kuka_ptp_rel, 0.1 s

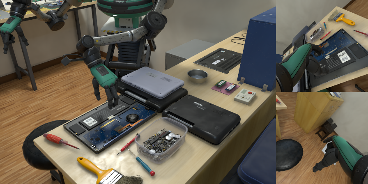R joints 2 44 24 125 40 -90 21, 440 -414 184, 1 0 -100, 97 -25 1, 72, tips 15 -12 123, 15 105 124, 6 43 74, -10 40 67, -21 39 60. L joints 67 0 -56 51 11 -99 97, 632 82 75, -2 -2 -100, -48 -88 3, 60, tips 15 -9 125, 23 -84 126, 6 -84 125, -10 -40 66, -21 -39 60. Torso joints 241. Base. Camera 1368 399 584, -83 -21 -51, -23 97 -2

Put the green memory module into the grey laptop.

R: PTP_REL {A1 1.22, A2 0.09, A3 -2.76, A4 0.51, A5 -1.33, A6 -0.16, A7 1.93}
R: GRIP(65.7)
R: SET_thumb({thumb_x 0.2, thumb_y 3.7, thumb_z 0.9})
R: SET_index({index_x -0.4, index_y -9.3, index_z 1.5})
L: PTP_REL {A1 0.60, A2 0.67, A3 0.60, A4 2.09, A5 0.21, A6 -2.03, A7 -0.63}
L: GRIP(54.8)
L: SET_thumb({thumb_x -0.1, thumb_y -2.9, thumb_z 0.0})
L: SET_index({index_x 0.0, index_y 4.1, index_z 0.0})
L: SET_middle({middle_x 0.1, middle_y 4.3, middle_z 1.3})
